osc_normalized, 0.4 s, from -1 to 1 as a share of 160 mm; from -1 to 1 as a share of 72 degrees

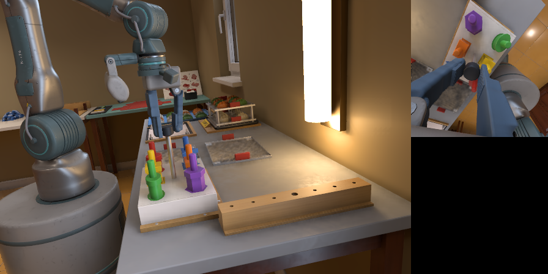R 297 -207 179, -2 2 -100, -100 -9 2, 30. Base. Camera 197 -886 336, 28 92 -26, 94 -32 -11

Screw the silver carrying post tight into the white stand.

[0.015, 0.058, 0.000, -0.001, 0.001, -0.526, 1.00, 0.000, 0.000, 0.000]
